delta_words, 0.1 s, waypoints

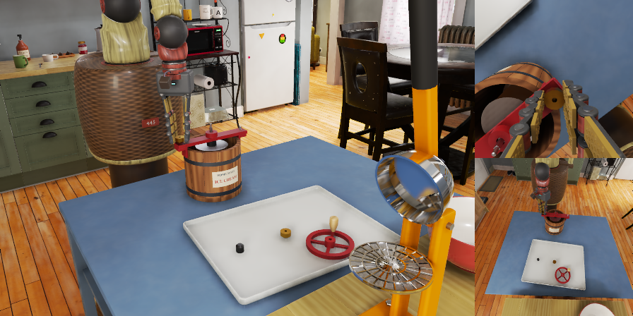R -172 386 1107, 0 100 -1, -99 0 13, 24. Base. Camera 1435, -1 38 92, 100 3 0

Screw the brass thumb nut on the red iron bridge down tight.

R right 0 cw 43 tipright 1 close 8 B501500500
